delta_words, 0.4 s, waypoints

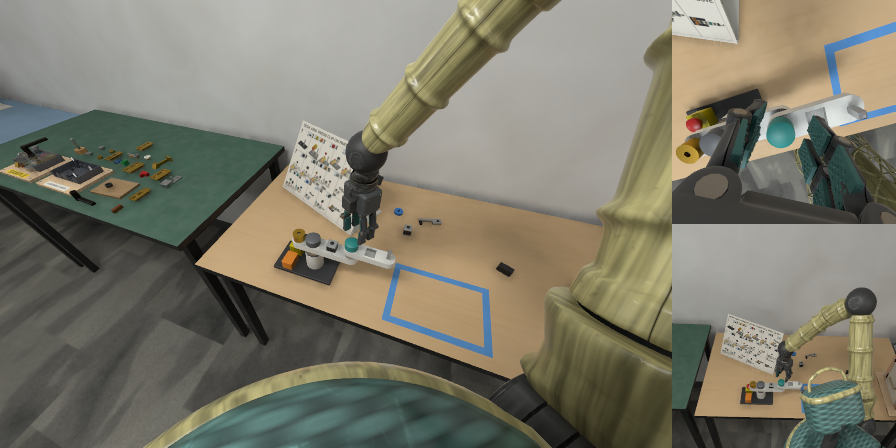R 61 492 472, -1 100 1, 58 1 -82, 51. Base. Head -16 45. Camera 696, 0 71 71, 100 0 0

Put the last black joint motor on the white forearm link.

R right 101 down 51 away 86 cw 24 B500500500 E501500
